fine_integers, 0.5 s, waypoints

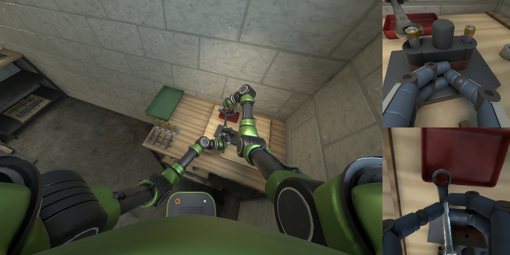R 684 -259 101, 2 -1 -100, -19 -98 1, 3, tips 0 -11 128, 12 9 131, -12 9 131. L 522 -252 55, 66 -60 -44, -67 -74 0, 0, tips 0 5 144, 12 -3 146, -12 -3 144. Base. Head 0 58. Camera 100 0 848, 53 0 -85, 0 -100 0
68444,-25944,10114,31153,-2953,383,347,0,-1120,12844,1152,937,13126,-1151,936,13093,52217,-25192,5514,22275,-8665,13831,0,0,499,14432,1152,-303,14602,-1151,-298,14381,0,0,0,-3,10106

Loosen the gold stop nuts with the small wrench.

70194,-25443,10096,31204,-2409,369,0,0,486,11594,1151,-597,12081,-1151,-575,12083,51949,-25001,4079,22471,-8723,13530,54,0,315,14393,1152,-315,14592,-1152,-421,14583,-7,-10,-3,-3,10101
